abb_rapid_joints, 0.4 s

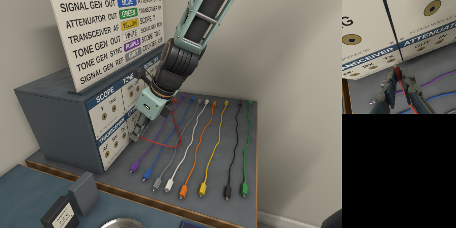R joints -18 44 -4 106 62 0 -57, 632 148 75, 49 9 -87, 19 -98 0, 15. Torso joints 443. Camera 235 477 440, 54 -67 -51, -79 -62 -3
MoveAbsJ [-17.8,44.0,-3.9,105.9,61.6,0.2,-57.1], vmax, fine, tool0;
g_MoveTo 14.5;
Set_torso [442.6];

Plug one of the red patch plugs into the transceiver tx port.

MoveAbsJ [-16.5,45.3,-2.1,104.7,60.6,-0.6,-58.1], vmax, fine, tool0;
g_MoveTo 0.0;
